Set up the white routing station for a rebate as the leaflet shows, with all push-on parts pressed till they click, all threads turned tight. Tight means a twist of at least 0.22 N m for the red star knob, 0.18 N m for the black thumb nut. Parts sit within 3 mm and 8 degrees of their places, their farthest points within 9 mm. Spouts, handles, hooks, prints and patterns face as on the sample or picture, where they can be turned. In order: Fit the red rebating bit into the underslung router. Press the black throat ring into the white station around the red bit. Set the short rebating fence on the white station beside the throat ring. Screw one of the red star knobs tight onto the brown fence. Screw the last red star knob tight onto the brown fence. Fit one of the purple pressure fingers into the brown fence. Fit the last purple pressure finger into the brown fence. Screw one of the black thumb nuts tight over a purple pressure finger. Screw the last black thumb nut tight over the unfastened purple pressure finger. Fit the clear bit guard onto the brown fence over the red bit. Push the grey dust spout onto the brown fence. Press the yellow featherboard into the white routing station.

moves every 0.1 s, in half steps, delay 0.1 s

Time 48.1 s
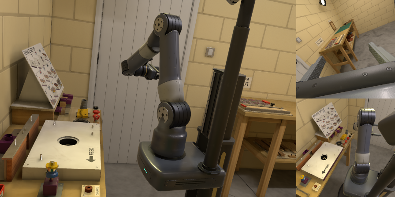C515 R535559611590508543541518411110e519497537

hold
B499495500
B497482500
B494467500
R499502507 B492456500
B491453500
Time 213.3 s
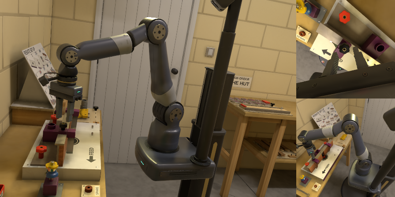C515 R436591478500600500410500544040e505503518

R502494590499466499500
R502510599500464500500
R502518602500462500500
R501520600501462499500
R501520600501462499500
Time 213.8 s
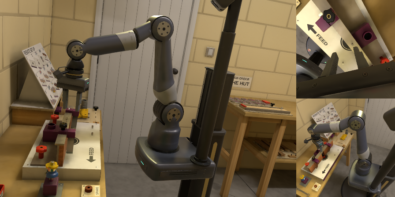C515 R437590501500600499401500514040e511500527

R501520600500462500500
R502518599500462500500
R500518598501464501500
R500518598501462501500
R500518598501462499500
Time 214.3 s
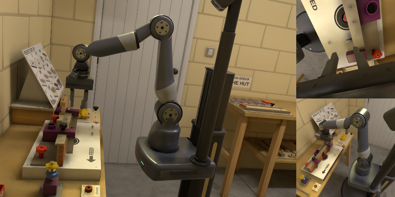C515 R437596528501600499402500479040e512499534

R500520598501462499500
R500520598501464501500
R502518596501464501500
R502518596501462499500
R499518596501462499500
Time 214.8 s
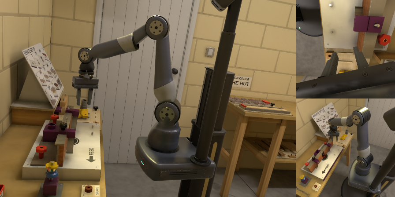C515 R437601554501600499415500447040e509500541

R500518598500462500500
R500518598501462501500
R502520596501462501500
R502518596503462500500
R502518596501464499500
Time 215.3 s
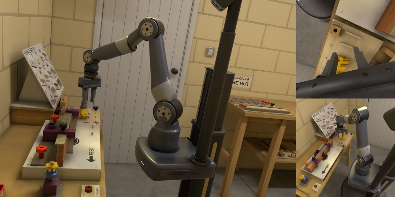C515 R438606580501600499439500421040e503503551

R500518595500464500500
R500518598501462501500
R500518595501462501500
R502518596500462500500
R502518596500464500500
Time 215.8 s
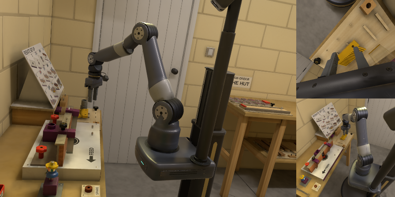C515 R438611606501600500470500405040e497510564

R500518598501464501500
R500520595501464501500
R502520588501464501500
R503526569501466501500
R501532548501470501500
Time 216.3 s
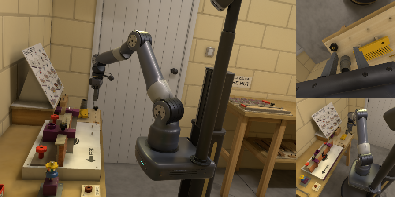C515 R438617632500600500503500400040e492520579

R499532527501476499500
R500530514501482499500
R500526506500488500500
R501522501
R501512499
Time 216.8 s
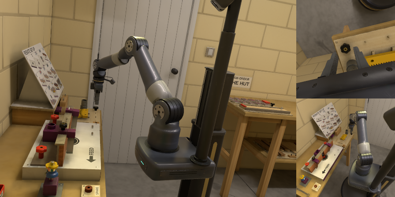C515 R438626640501600500524500403040e489527586

R501504499
hold
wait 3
R501498496
hold
hold
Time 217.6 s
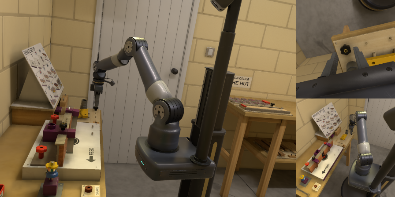C515 R438627640500600500524500403040e488527586

hold
R501510499501500501500
R500520500
R500524500
R500520500
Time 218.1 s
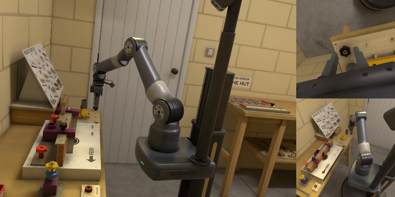C515 R438630640500600500524500403040e488528586

R501516499
R501510499
hold
R501500499
R501500499500500500481
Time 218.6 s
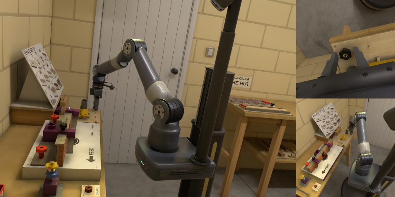C515 R438633640500600500524500403040e487529587

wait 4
R501498499500500500491
hold
hold
R501480499
R500462497500496500500
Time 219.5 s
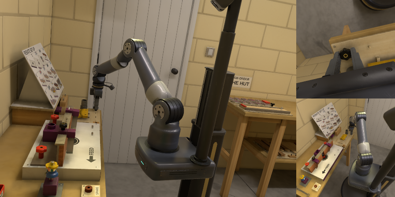C515 R438634640500600500524500403027e487529587

R498450493501488501500
R500444483500480500500
R498444459500472500500
R496450435500468500500
R491458417500464500500
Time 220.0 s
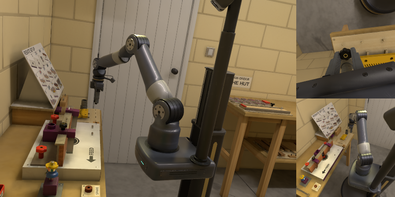C515 R438621636500600500537500407027e490523582

R490466410499462499500
R490472407499462499500
R491472405500462500500
R493472410500464500500
R493472410499464499500
